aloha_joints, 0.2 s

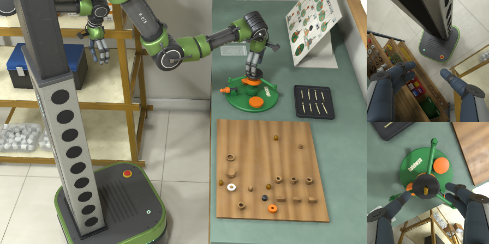R joints 2 18 80 24 -66 140, 632 -199 1005, -1 -1 -100, -83 -56 1, 68, tips 0 -43 146, 12 42 147, -12 42 147. L joints -6 -48 128 -15 -95 -74, 117 189 961, -9 -39 -92, -24 90 -36, 49, tips 0 34 146, 12 -32 146, -12 -33 147. Torso joints 825. Base. Camera -291 -1390 2118, 33 64 -69, 89 -46 -1
[-0.111, -0.846, 2.235, -0.256, -1.655, -1.283, 0.39, 0.000, 0.034, 0.146, 0.012, -0.032, 0.146, -0.012, -0.033, 0.147, 0.034, 0.310, 1.394, 0.419, -1.153, 2.450, 0.54, 0.000, -0.043, 0.146, 0.012, 0.042, 0.147, -0.012, 0.042, 0.147, 0.825, 0.000, 0.000, 0.000]

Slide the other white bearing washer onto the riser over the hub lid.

[-0.116, -0.847, 2.235, -0.255, -1.655, -1.279, 0.39, 0.000, 0.034, 0.146, 0.012, -0.033, 0.146, -0.012, -0.033, 0.147, 0.129, 0.246, 1.535, 0.431, -1.244, 2.439, 0.36, 0.000, -0.031, 0.146, 0.012, 0.030, 0.147, -0.012, 0.030, 0.147, 0.825, 0.000, 0.000, 0.000]
